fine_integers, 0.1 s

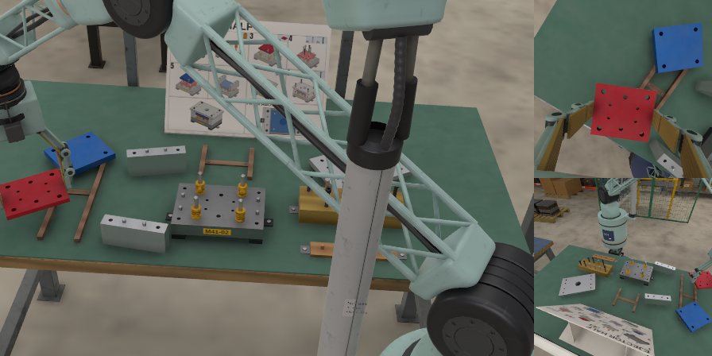R 518 821 83, 0 -8 -100, 45 -89 8, 131. Base. Camera -619 326 1069, 78 -1 -63, 3 -100 5
51817,82075,8324,29789,7013,-217,13125,0,0,0

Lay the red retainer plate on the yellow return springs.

52210,77554,11142,30051,6112,-339,12023,1,-17,-1
